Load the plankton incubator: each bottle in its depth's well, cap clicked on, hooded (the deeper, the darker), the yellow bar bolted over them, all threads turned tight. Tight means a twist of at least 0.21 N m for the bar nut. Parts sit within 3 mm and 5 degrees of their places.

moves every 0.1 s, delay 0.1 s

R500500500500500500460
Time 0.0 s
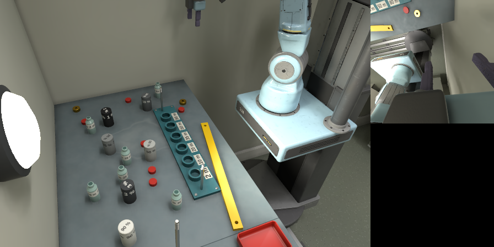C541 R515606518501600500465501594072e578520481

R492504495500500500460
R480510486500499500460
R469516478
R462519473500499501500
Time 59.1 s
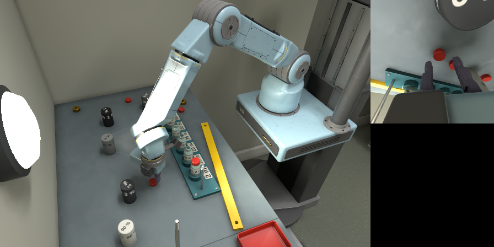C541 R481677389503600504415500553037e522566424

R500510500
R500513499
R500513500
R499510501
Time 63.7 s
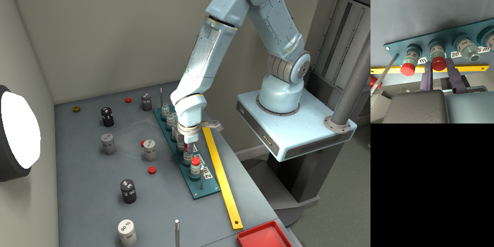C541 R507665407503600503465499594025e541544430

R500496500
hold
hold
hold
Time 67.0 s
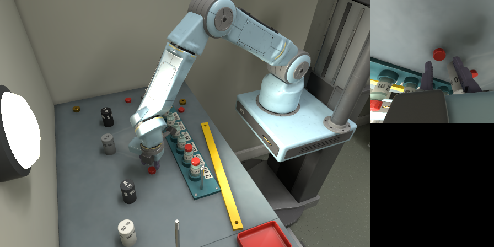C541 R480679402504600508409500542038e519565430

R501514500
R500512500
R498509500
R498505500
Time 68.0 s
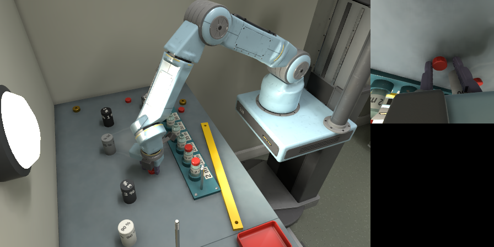C541 R480684402504600508409500542038e517568429

hold
hold
hold
hold
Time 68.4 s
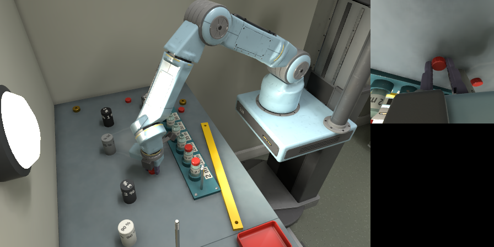C541 R480684402504600508409500542025e517568429

R500491500
R501475500500500500490
R504461503500503500500
R509452508500509500500
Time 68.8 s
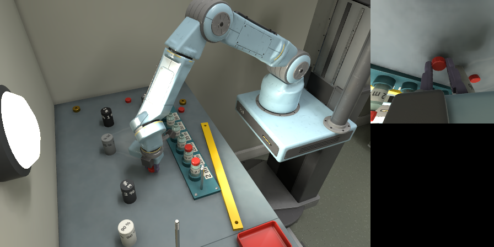C541 R480677402504600508409500542025e521562431

R518455516500517500500
R528467525500527500500
R536478532500536499500
R540486535500539499500
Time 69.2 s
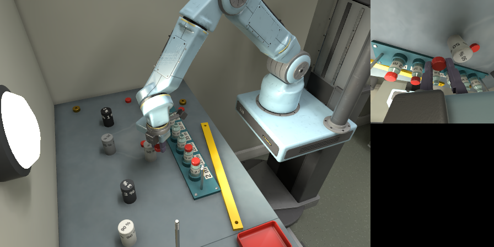C541 R489660410505600506427500569024e533546438

R535495530500534499500
R524505521500524499500
R512509511501513499500
R505505505501505500500
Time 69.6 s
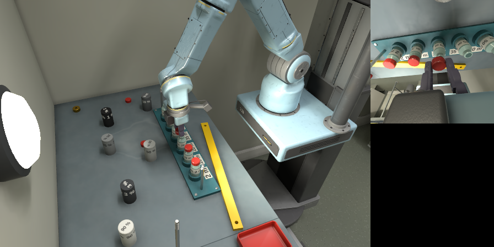C541 R502659421508600503463500593024e539541441

hold
hold
hold
R499504500
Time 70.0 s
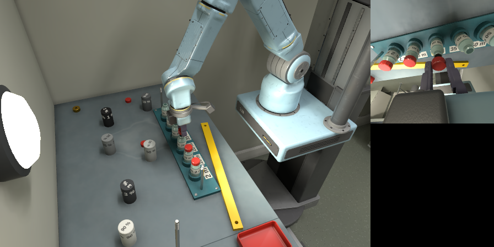C541 R502660422508600504465500594024e539540441

R499507500499500500500
R499509500
R500508500
R500509499
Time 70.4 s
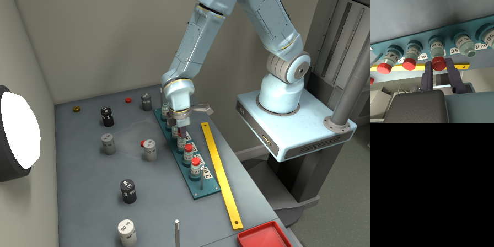C541 R502663422508600503465500594024e536542440

R500509500
R500509500
R500510500
R500510500
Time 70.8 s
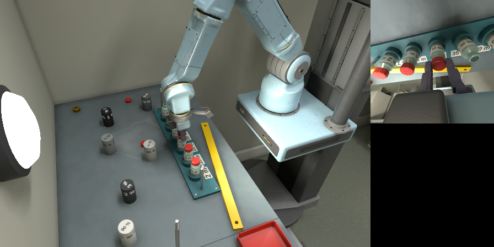C541 R502665422508600503465500594024e535544439

R500509500
R500504500
R500498500
R500497500
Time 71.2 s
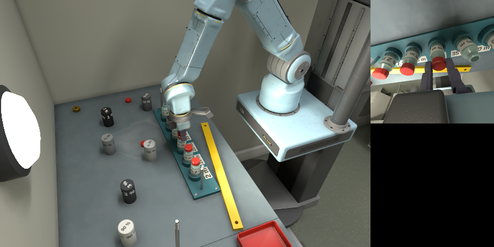C541 R502665422508600503465500594024e536543440

R500497500
hold
hold
R500502500
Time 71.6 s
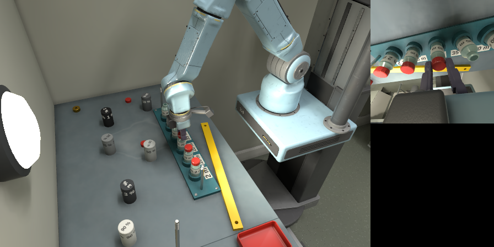C541 R502664422508600503465500594024e536543440

R500504500
hold
hold
R500501500500500500513
hold
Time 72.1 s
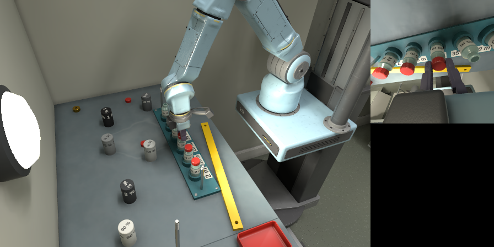C541 R502665422508600503465500594024e535543440

hold
hold
hold
R500498498
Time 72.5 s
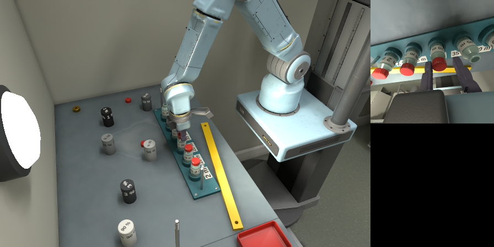C541 R502665422508600503465500594038e535544440

R500495498500501500500
R496487500500503500500
R489480502500506500500
R479485505500510500500
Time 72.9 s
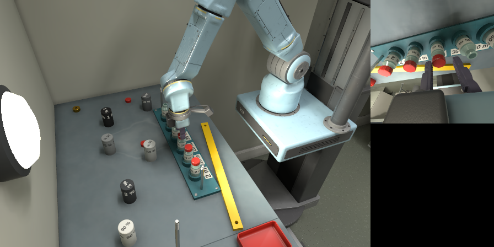C541 R500660422508600502470500595038e537541441

R471494507500514499500
R466500509500517498500
R467501508500517498500
R467503508500517499500
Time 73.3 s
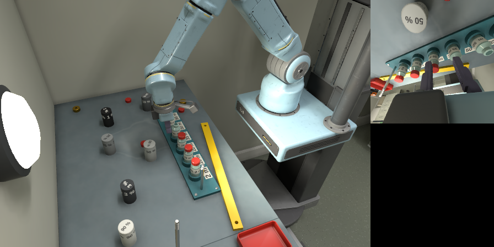C541 R487659425511599500492500600038e532545442

R466506508500517499500
R466510508500517499500
R467516508500517499500
R471525507500515499500
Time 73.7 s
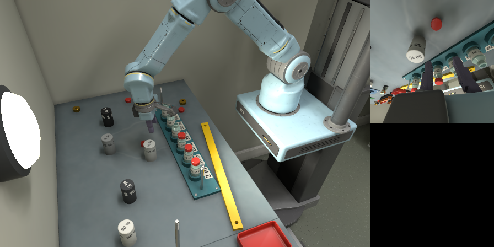C541 R472663428512599498518500598038e522554442

R476533506500512499500
R485532503500507500500
R495525501
R499514500
